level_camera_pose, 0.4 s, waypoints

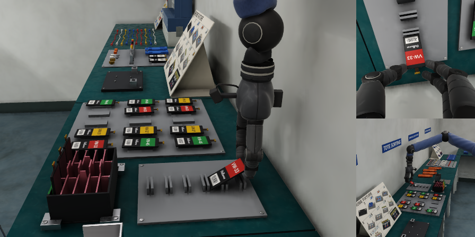R 146 357 627, 1 100 2, 12 -2 99, 38, tips 0 -31 176, 15 32 178, -15 27 177. Camera 416, 0 39 92, 100 0 0
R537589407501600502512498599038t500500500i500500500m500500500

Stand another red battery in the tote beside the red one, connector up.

R507567405501600502513498599023t500503499i500494499m500499500
